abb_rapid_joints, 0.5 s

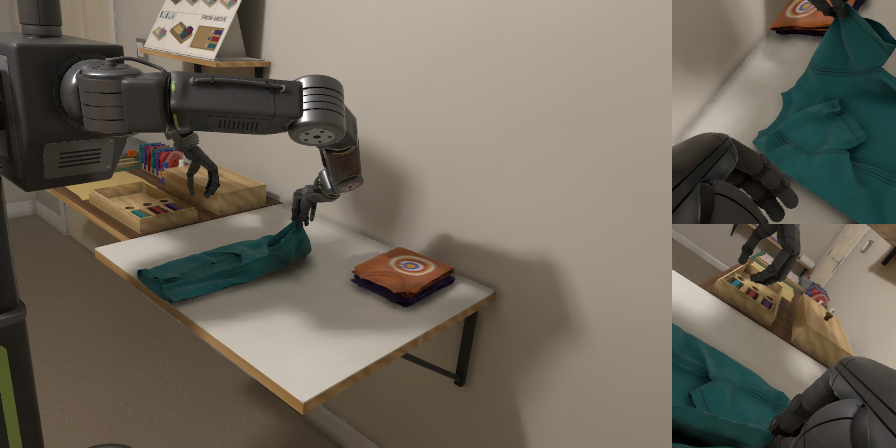R joints 93 40 -128 80 -16 39 93, 529 -143 918, -8 19 -98, 21 96 17, 0, tips 13 38 105, 19 44 106, 3 41 106, -10 38 102, -24 40 92. L joints 58 53 -74 120 59 -65 42, 435 124 940, -26 -4 -97, -86 47 21, 25, tips 13 -21 104, 18 -58 105, 3 -58 105, -10 -58 102, -23 -60 92. Torso joints 781. Base. Camera -318 -1037 1385, 69 63 -35, 69 -72 7
T_ROB_R: MoveAbsJ [93.1,40.2,-128.2,79.9,-16.3,38.8,93.2], vmax, fine, tool0;
T_ROB_R: g_MoveTo 0.0;
T_ROB_R: Set_thumb [12.8,37.9,104.6];
T_ROB_R: Set_index [18.6,44.4,106.1];
T_ROB_R: Set_middle [3.4,40.7,105.7];
T_ROB_R: Set_ring [-10.5,37.7,101.9];
T_ROB_R: Set_little [-23.6,40.0,92.1];
T_ROB_L: MoveAbsJ [57.9,53.1,-74.2,120.3,59.2,-65.4,41.7], vmax, fine, tool0;
T_ROB_L: g_MoveTo 24.6;
T_ROB_L: Set_thumb [12.7,-20.8,104.3];
T_ROB_L: Set_index [17.9,-58.1,104.9];
T_ROB_L: Set_middle [3.3,-57.8,105.3];
T_ROB_L: Set_ring [-10.4,-57.9,102.3];
T_ROB_L: Set_little [-22.9,-59.5,91.9];
Set_torso [781.0];
Set_base [0.0,0.0,0.0];

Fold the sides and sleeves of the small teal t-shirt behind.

T_ROB_R: MoveAbsJ [94.9,38.3,-129.4,80.6,-16.7,37.8,96.0], vmax, fine, tool0;
T_ROB_R: Set_thumb [19.0,77.7,76.8];
T_ROB_R: Set_index [15.0,19.0,92.1];
T_ROB_R: Set_middle [4.5,27.7,97.8];
T_ROB_R: Set_little [-23.5,40.0,92.1];
T_ROB_L: MoveAbsJ [57.9,53.1,-74.2,120.3,59.3,-65.5,41.7], vmax, fine, tool0;
T_ROB_L: Set_thumb [12.8,-20.2,104.5];
T_ROB_L: Set_index [18.1,-58.3,105.5];
T_ROB_L: Set_middle [3.2,-58.5,105.6];
T_ROB_L: Set_ring [-11.0,-57.3,102.4];
T_ROB_L: Set_little [-22.8,-59.5,91.9];
Set_base [0.2,0.0,0.0];
